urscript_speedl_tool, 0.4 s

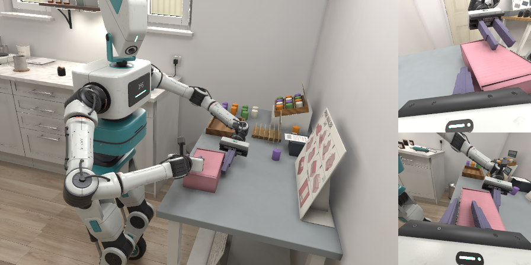R 23 611 1057, 22 37 90, 97 -3 -23, 42. L 154 661 1057, -36 38 -85, -93 -2 38, 0. Base. Camera 1554, 3 42 91, 100 -7 0

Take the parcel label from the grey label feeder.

speedl(in_tool([0.050, 0.064, -0.179, 0.07, -0.04, 0.00]), a=5) # right
rq_move(115) # right
speedl(in_tool([0.000, 0.000, 0.000, 0.00, 0.00, 0.00]), a=5) # left
rq_move(255) # left
set_base([0.000, 0.000, 0.000])
